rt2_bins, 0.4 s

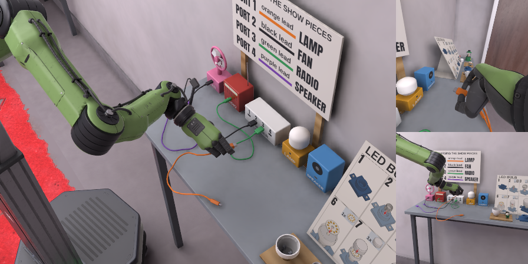R 314 -590 129, 38 -42 -82, -36 -89 28, 5, tips 18 32 106, 18 61 108, 7 45 63, -10 43 56. Base. Camera -292 -1169 1127, 44 51 -74, 69 -72 -8

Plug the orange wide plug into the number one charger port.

0 128 128 128 128 128 128 250 128 128 128 128 128 128 128 128 128 128 128 128 128 128 145
